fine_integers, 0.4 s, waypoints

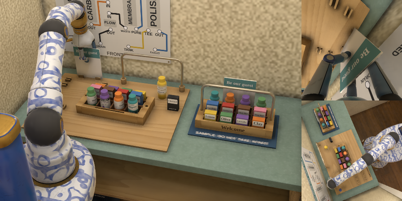R 717 152 109, 19 0 -98, 98 0 19, 0, tips 0 -10 146, 4 4 146, -6 4 146. Base. Camera -830 -599 1091, 78 24 -58, 27 -96 -3
71692,15227,10936,21188,21255,2019,0,0,-1038,14606,439,378,14608,-586,379,14584,0,0,0

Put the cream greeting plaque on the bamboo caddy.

69885,14461,20660,23363,19118,2037,2503,0,1223,13184,-2232,-1310,12236,2017,-1154,12366,3,0,0
